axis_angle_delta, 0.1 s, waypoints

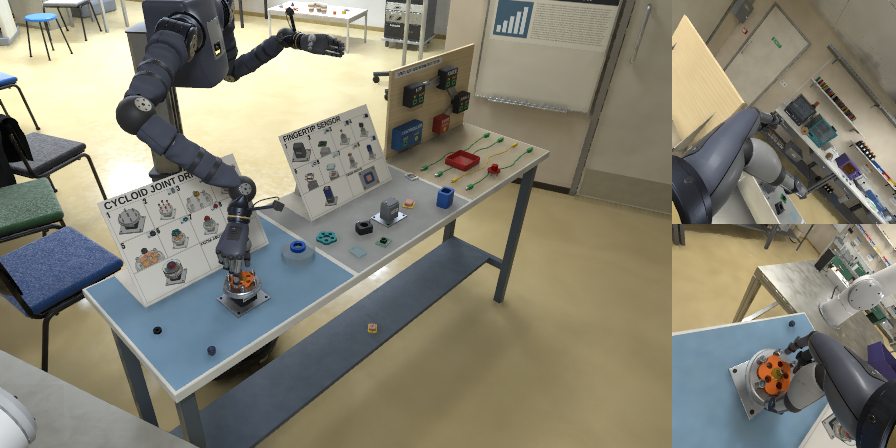R 312 -645 89, 0 0 -100, -9 -100 0, 53, tips 16 1 125, 16 95 125, 7 43 69, -10 41 61, -22 40 55. L 460 166 465, 35 -93 -7, -94 -35 -6, 96, tips 15 12 123, 21 -106 124, 4 -106 125, -13 -107 122, -28 -104 102. Base. Camera 636 -1690 963, -6 83 -56, 100 8 1

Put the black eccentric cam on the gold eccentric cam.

right position: 0.0 0.0 1.4; rotation: 0.10 0.01 0.99 0.5; gripper: 6.3; thumb: 0.0 -1.1 -0.1; index: 0.0 0.8 -0.1; middle: 0.0 0.0 0.3; ring: 0.0 0.0 0.4; little: 0.0 0.0 0.1
left position: 0.0 0.1 0.0
